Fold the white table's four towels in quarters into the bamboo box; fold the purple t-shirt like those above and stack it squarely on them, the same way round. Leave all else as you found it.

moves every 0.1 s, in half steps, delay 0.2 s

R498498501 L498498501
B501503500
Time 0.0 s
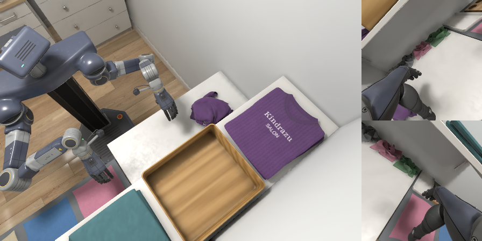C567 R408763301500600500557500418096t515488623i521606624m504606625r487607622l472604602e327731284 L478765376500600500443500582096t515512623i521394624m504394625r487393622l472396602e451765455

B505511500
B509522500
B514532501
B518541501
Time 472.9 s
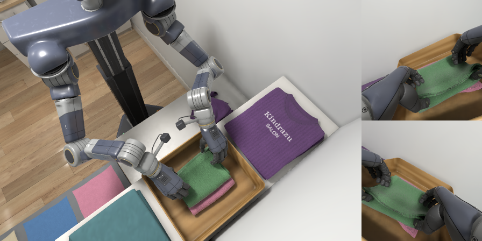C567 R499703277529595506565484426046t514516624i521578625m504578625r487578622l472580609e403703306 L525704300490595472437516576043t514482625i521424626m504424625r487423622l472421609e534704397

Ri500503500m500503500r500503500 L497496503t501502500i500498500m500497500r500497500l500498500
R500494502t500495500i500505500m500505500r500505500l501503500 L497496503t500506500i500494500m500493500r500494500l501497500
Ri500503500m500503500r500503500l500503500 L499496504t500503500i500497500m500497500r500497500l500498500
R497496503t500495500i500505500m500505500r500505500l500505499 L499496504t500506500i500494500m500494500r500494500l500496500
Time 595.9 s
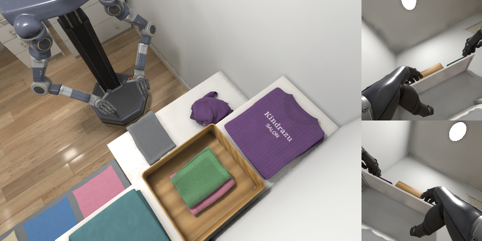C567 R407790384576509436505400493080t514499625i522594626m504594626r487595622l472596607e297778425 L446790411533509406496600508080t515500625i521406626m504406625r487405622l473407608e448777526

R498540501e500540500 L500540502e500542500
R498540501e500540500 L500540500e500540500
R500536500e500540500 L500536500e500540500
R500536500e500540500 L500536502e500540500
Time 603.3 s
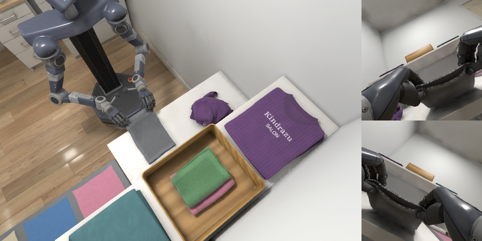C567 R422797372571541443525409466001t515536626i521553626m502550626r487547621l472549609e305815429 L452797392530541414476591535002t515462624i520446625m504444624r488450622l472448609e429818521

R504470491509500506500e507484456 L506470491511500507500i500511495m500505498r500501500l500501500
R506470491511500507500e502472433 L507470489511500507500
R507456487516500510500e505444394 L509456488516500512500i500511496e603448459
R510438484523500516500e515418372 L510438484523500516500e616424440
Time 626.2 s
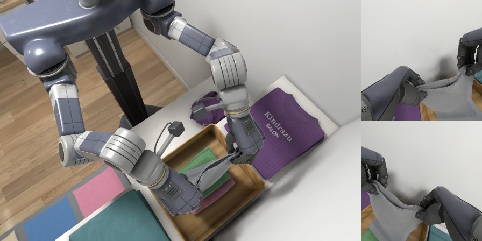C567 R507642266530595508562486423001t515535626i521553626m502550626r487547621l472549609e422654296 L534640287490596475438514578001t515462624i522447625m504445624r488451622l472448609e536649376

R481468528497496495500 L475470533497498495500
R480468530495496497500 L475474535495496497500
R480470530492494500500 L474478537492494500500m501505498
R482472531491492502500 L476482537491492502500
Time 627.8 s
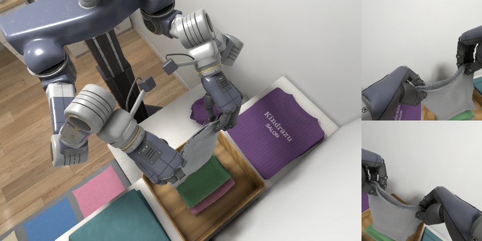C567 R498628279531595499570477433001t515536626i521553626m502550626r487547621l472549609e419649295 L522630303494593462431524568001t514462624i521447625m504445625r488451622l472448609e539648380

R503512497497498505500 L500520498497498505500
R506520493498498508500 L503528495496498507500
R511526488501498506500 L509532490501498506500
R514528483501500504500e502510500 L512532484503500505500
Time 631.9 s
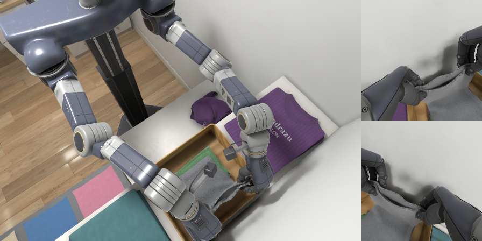C567 R519668249515598512561500421001t515535626i521553626m502550626r487547621l472549609e434652302 L546671270474595481440500580001t514462624i520447625m504446624r488451622l472449609e530659370

R482530514504504493500t503528489 L484518515504504493500
R479530518502504492500 L481520518502504492500
R475526525498504491500e458552486 L478522521498504493500
R472522530494502492500e455554489 L475520525493504494500
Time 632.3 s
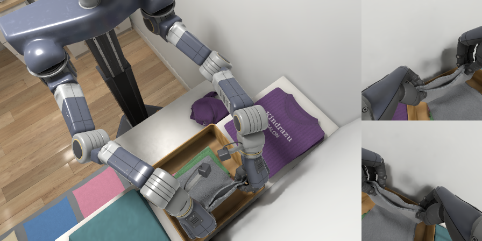C567 R516674251520597513558499419001t515535626i521553626m502550626r487547621l472549609e428664299 L544675272478596484443501582001t514462624i520447625m504446625r488451622l472449609e532663372

R470520532491502494500e460552494 L472520528491502494500
R470520532491502496500 L472520530491502494500
R470522532493500496500 L472522528493502496500e512538528
R472522528495500497500 L473522526494502499500e508534525
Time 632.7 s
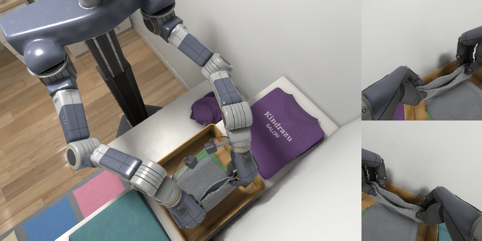C567 R511679256526596509556493418001t515536626i521553626m502550626r487547621l472549609e420673297 L540679276483596480445507583001t514462624i520447625m504446625r488451622l472449609e534672376

R473524526497502497500 L473524524496502499500e503530519
R473526526497502497500 L476526523499502498500
R475526527 L478526523497502497500
R475526525498500500500 L478526523
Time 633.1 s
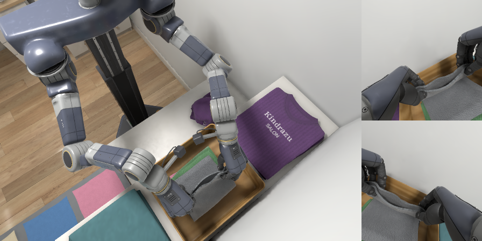C567 R505685262529596503555486417001t515536626i521553626m502550626r487547621l472549609e410685299 L533685282485596476446513583001t514462624i520446625m504446625r488451622l472449609e536682384

R478528523498500500500 L478528521498500500500
R480530522498502500500 L479530519
R481528518 L484528517500502500500
R484526515 L488526514
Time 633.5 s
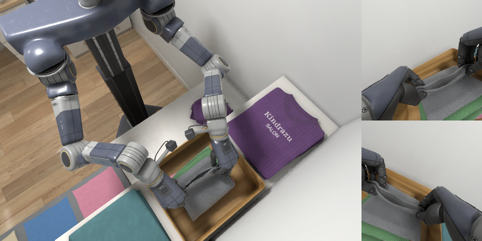C567 R500691267530595502554485417001t515536626i521553626m502550626r487547621l472549609e406691301 L529691285486595474447515583001t514462624i520446625m504446625r488451622l472449609e536687387

R491518510 L491518510
R494510507 L492510506
R495504505
L497500503
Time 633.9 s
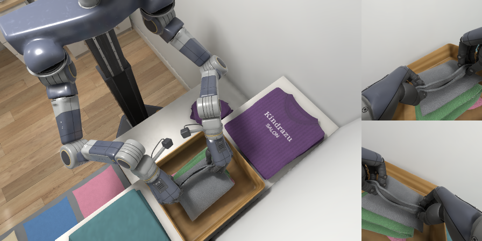C567 R497697269530595501554484417001t515536626i521553626m502550626r487547621l472549609e403697303 L526696288486595474447515584001t514462624i520446625m504446625r488451622l472449609e535692390

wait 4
R500498502 L500498502
hold
R500498502
hold
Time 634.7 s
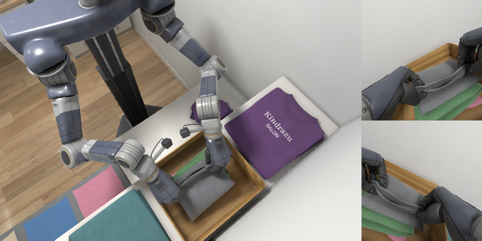C567 R497697270530595501554484417001t515536626i521553626m502550626r487547621l472549609e403697303 L526697288486595474447515584001t514462624i520446625m504446625r488451622l472449609e535693390

hold
Li500512495
Rt502522492i499490496m502495497r500502501l500503500 Lt502484494i500508496m500503498r500498500l500498500
Rt501510496i499498498m501502498r500507501l499506500 Lt501494498i500502499m500500499r500494500l499495500
R497498503t500502498i499504499m501506499r500508500l499512501 Lt500501500i500497500m500498500r500492500l500493500
Rt500501498i499504499m501506499r500508500l500508500 Lt500502501i500497500m500498501r500493500
Rm501505500 Lt501502501l500495500
Rt500498500i500505500m501506500r500505500l501504499 Lt501505500i500496500m500496501r500495500l500494500
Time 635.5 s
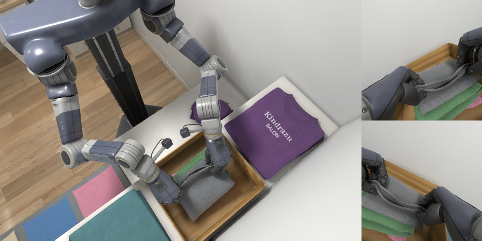C567 R497697270530595501554484417005t515536625i521556625m503555625r488554622l472557610e403697303 L526697288486595474447515584004t514462624i521444626m504443625r488445622l472444609e535693390

Rt500497500m500504500r500504500 Lm500497500
R499498504m500501500 L497500503t500502500i500498500l501497500
Ri501500500
Rt500497500i500502500m500502500r500503500l500503500 L499498504t500503500i500497500m500497500r500497500l500497500
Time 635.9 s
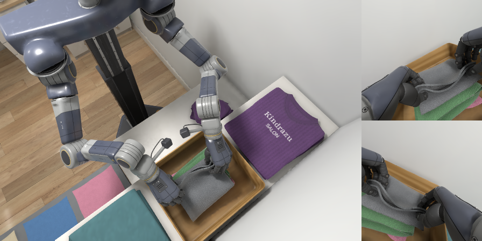C567 R497697270530595501554484417013t515534624i521561625m504561625r487560622l473562609e403697303 L526697288486595474447515584012t515467624i521440626m504440626r488440622l472437609e535693390

Rl500503500 L499498504l500497500
R497498503
L497498503t500501500
Rt500497500i500503500m500504500r500504500l500504500 Lt500503500i500497500m500496500r500497500l500497500
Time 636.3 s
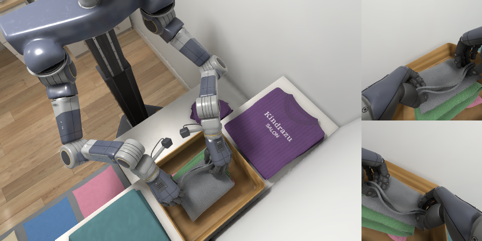C567 R497697270530595501554484417017t515531624i521563625m504563625r487563622l473565609e403697303 L526697288486595474448515584017t515470625i521437626m504437625r488437622l472435609e535693390

hold
R499500504
Lr500499500
Rt501496500i500503500m500503500r500503500l500503500 Lt500503500i500497500m500497500r500497500l500497500
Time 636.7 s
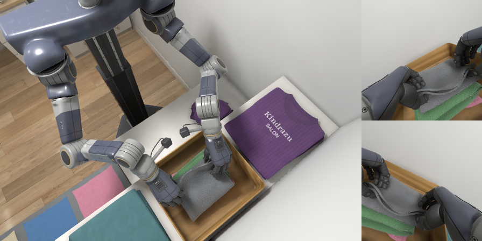C567 R496697270530595501554484417023t514528624i521566625m504566625r487567622l473569609e403697304 L526697289486595474447515584023t515472625i521434626m504434625r488434622l472432609e535693390

R497496503 L497498505r500497500
R497496505t500496500i500504500m500503500r500503500l500503500 Lt500503500i500497500r500497500l500497500
Rt500496500i500504500m500503500r500503500l500503500 L499498506t500504500i500496500m500497500r500496500l500496500
R497498505t500496500i500504500m500504500r500504500l500504500 L499496506
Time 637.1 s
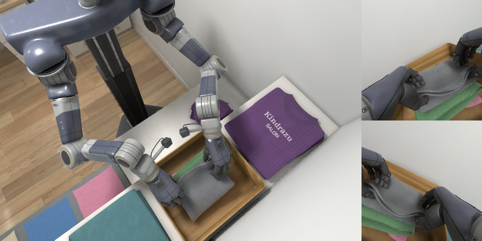C567 R496697270530595501554484417028t515525624i521568625m504569625r487569622l473571609e403697304 L525697289486595474448515584028t515474625i521432626m504431625r488431622l472429609e535693390

Rt500496500i500504500m500504500r500504500l500505500 Lt500505500i500495500m500495500r500495500l500495500
R497496503t500496500i500504500m500504500r500504500l500504500 L497496503t500503500i500497500m500497500r500497500l500497500
R497496503t500495500i500505500m500505500r500504500l500504500 Lt500505500i500495500m500495500r500495500l500495500
R497496505r500504500l500503500 L497496505t500503500i500498500m500497500r500497500l500497500
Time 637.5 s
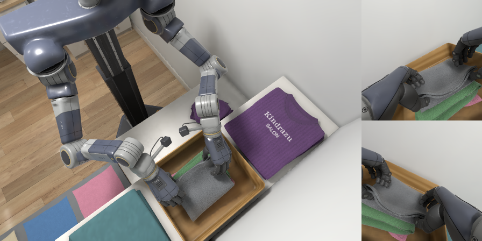C567 R496697271530595501554484417039t515520624i521574625m504574625r487574622l473577609e403697304 L525696289486595474447515584038t515479625i521427626m504427625r488426622l472424609e535693391

Rt500495500i500504500m500505500r500505500l500505500 Lt500506500i500495500m500494500r500495500l500494500
R497496505i500503500 L497498505t500503500i500498500m500497500r500498500l500498500
Rt500495500i500505500m500505500r500505500l500504500 L497496505t500506500i500494500m500495500r500494500l500495500
R497496503m500503500l500503500 Lt500503500i500497500m500498500r500497500l500498500
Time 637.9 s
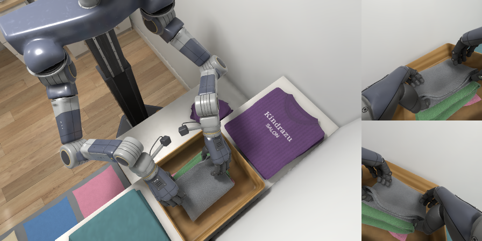C567 R496696271530595501554484417049t515515624i521579625m504579625r487580622l473582609e402697304 L525696290486596474447515584048t515484625i521422626m504421626r488421622l472419609e535693391

Rt500495500i500505500m500505500r500505500 Lt501506500i500494500m500494500r500494500l501497500
R499496504m500503500r500503500l500503500 L498496501t501503500i500497500m500497500r500497500l500497500
R499494504t500495500i500505500m500505500r500505500 L497494503t500506500i500494500m500494500r500494500l500495500
Ri500503500m500503500r500503500l500503500 Lt500503500i500497500m500497500r500497500
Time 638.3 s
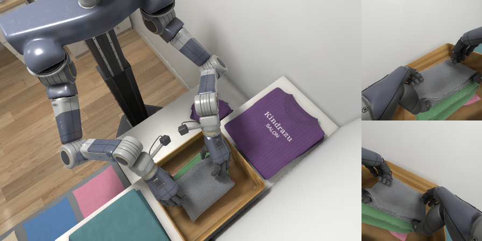C567 R495696272530595501554484417060t515510624i521584625m504584625r487585622l473585609e403697303 L525696290486596474447515584058t515490625i521417626m504416626r488416622l473415609e535693391

R497496503t500495500i500505500m500505500r500505500l501503500 L499496504t500506500i500495500m500494500r500495500l500497499
R497496503i500503500m500503500r500503500l500504499 Li500496500r500496500l500496499
Rt500495500i500505500m500505500r500505500l500505498 L497496503t500506500i500494500m501495500r500495500l500495498
R499496504 L497494503i500496500
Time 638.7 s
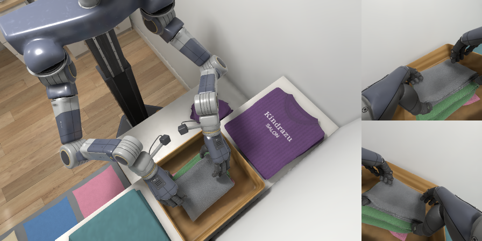C567 R495695272530595501554484417070t515505624i521589625m504589625r487590622l473590609e403697303 L525695290486595474447515584069t515495625i521411626m503411626r487411622l472410609e535692390

R498490501l500503499 L498490501m500498500r500498500l500498499
R498482501l500501500e500486490 L500484502e507486496
R496472501e501478486 L501472504
R494460501t500502500r500499500l500499501 L502460507500500498500t500498500i500502500m500501500r500501500l500501501
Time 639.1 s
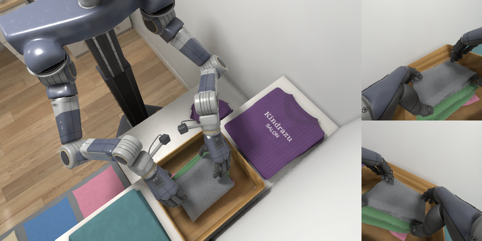C567 R495693272530595501554484417077t515501624i521593625m504593625r487594622l472595607e403695302 L524693290486595474448515584078t515500625i521407626m504407626r487407622l472406607e536691390

R493454502499496504500t500501500i500499500m500499500 L502454509503504495500t500495501
R495452505496490509500t500503500i500496500m500496500r500497500l500497501 L503450513506506491500t500498500m500503500r500503500l500503501
R494450509493486513500t501506500i500497500m500498500r500497500 L504452517509508490500t500498500m500501500r500503500
R493454511492484517500t500504500i500498500m500497500l500496501 L506454524512512486500t500492500i500503500m500502500r500504500l500503501
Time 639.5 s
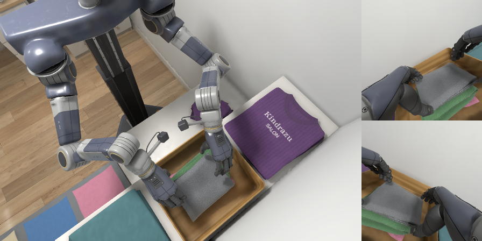C567 R494685272528596501556485418076t515502624i521593625m504593625r487593622l472594607e405688299 L525685292488596476449515585074t515497625i521408626m504408626r487407622l472406608e538684387

R492458515491482518500t500504500i500498500r500496500 L509456531512512484500t500498500m500504500r500503500l500502501
R489460518492482517500t500510500i500494500m500496500r500495500l500497501 L510460535512512484500t500498500i500503500m500505500r500504500l500504501
R489466520494484515500t500501500i500499500m500499500 L511466538510510486500t500499500i500504500m500505500
R489472518495488513500t500507500i500497500m500497500r500497500l500498500 L509474537509508490500r500503500e516474512
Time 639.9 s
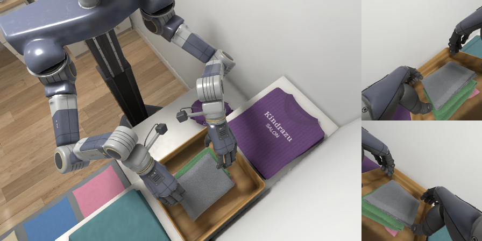C567 R492675274515599497567487427067t515507624i521589625m504589625r487589622l473589609e407678295 L527675297496599485458512590067t515493625i521411626m504411626r488412622l472410609e541675386

R493482513496492509500t500498500i500498500m500497500 L507482529506506493500i500503500
R494490509497494505500 L504490517503504495500i500501500
L500494508503502497500t500492500i500504500m500503500
R498498501m500499500 Lt500502500i500500499m500501500
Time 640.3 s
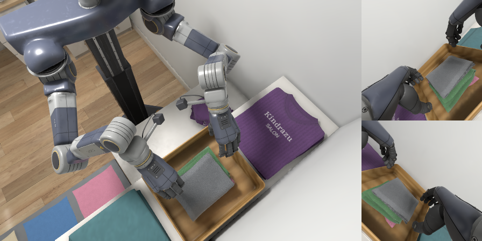C567 R490670276508600495574491433059t515512624i521585625m504586625r487585622l473587609e409674294 L530670304503600490464510593062t515492625i521414626m504415626r488415622l472413609e543672388

L498500501t500494499i500505499m500503499
R500498502500500500500 Lt500502499i500499500m500499500
R499498504
Lm500498500
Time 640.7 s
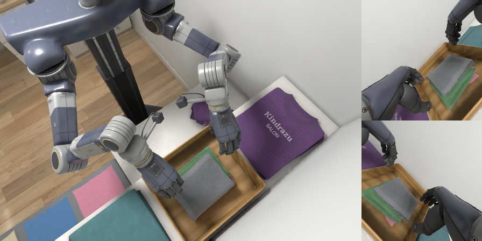C567 R490670277507600494575491434060t515510624i521584625m504585625r487585622l473587609e409673294 L530670304504600492465509593057t515489625i521417625m504417625r488415622l472413609e543671388

Lt500502500
R497500503
hold
hold
hold
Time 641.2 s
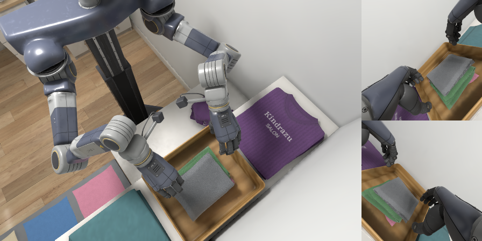C567 R490670277507600494575491434060t515510624i521584625m504584625r487585622l473587609e409673294 L530670305504600492465509593060t515491624i521416625m504416625r488415622l472413609e543671389

R492500508l500499500 L497500512
R484502515t500501500r500498500l500498500 L498502524498502500500l500501500
R471504526498500500500t500506500i500497500m500498500e478510499 L497506545
R458504537499500498500t500503500m500497500r500497500l500498500 L495512563498504500500t500498500i500501500r500501500
R448506545499498498500t500504500m500498500 L494514577498506500500t500499500m500501500
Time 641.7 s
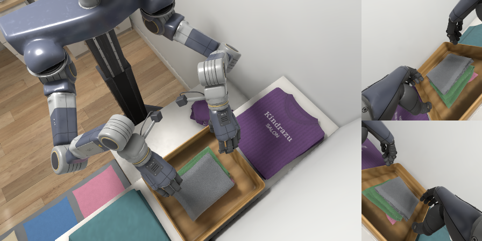C567 R488671279507600494575491434059t515510624i521584625m504584625r487584622l473585609e406675294 L530671308504599491465510593060t515491624i521416625m504416625r488415622l472413609e545674392

R442510550499498498500t501510499i500494500m500496500r500497500l500497500 L496516585498506500500t500499500m500501500l500501500
R442510552497500497500t500502500i500498500m500499500e448512502 L495518587496506499500e509540564
R442510552t500508499i500495499m500497499r500497500l500497500e431490495 L495518587496506501500t500499500r500501500e504540567
R440510551498498500500t499497501i500499500m500497500e424484498 L495518587498506500500m500501500e506530576
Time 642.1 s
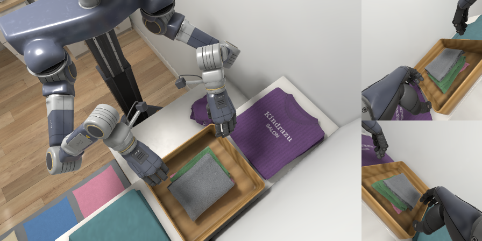C567 R478672287509599493575488435050t515516624i521580625m504581625r487581622l473583609e400680295 L529674322504599489469512594058t515490624i521417625m504416625r488416622l472414609e546681401

R439510549499498498500t500499500i500498500m500496500r500497500l500497500e423482502 L495518587498506500500m500501500e506522586
R441510549499500498500t500501500m500500501e422478506 L495518587498506500500i500501500e497528586
R442510550499500498500t501509499i500495500m500499500r500497500l500497500e423474510 L496516585498506500500t500499500r500501500l500501500e492522593
R448508545499498498500t500502500i500499500e426470515 L495514577498506500500m500501500e485522585
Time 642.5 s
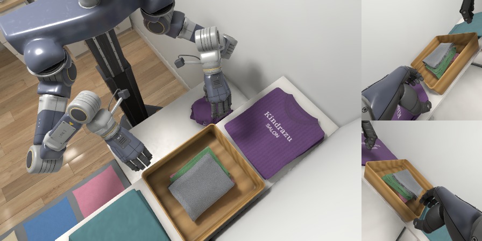C567 R465675297511599490575485436044t515518624i521577625m504578625r487578622l473580609e384677294 L528678341504599485473515595057t515489624i521417625m504417625r488417622l472415609e547688419

R453508540t500507499i500495499m500496499e441482514 L496514567498506500500e478530565
R467506527t499496500i500501500m500497500e469496511 L497510547e480526538
R482504514500500500500i500501500 L497506528
R492502506t500495501 L499502512
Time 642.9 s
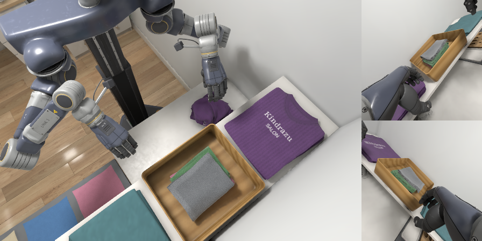C567 R452677308513598489575483436034t515525624i521573625m504575625r487575622l473577609e367672297 L527682360504598482478518596056t515488624i521418625m504418625r488417622l473416609e542696438

hold
hold
hold
L497500503
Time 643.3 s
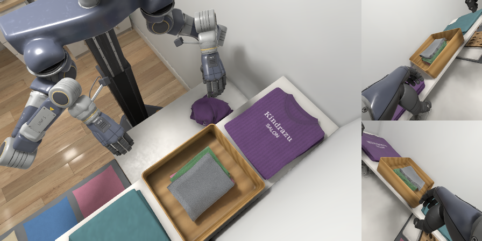C567 R451678309513599489575483436040t515520624i521575625m504574625r487575622l473577609e366673298 L527682362504598483478517596055t515488624i521418625m504418625r488417622l473416609e542696440

R497504503 L497504503
R498516501e500518500 L498514501e500516500
R498528501e500530500 L498526500e502528499
R500536502e500538500 L500538500e500538500
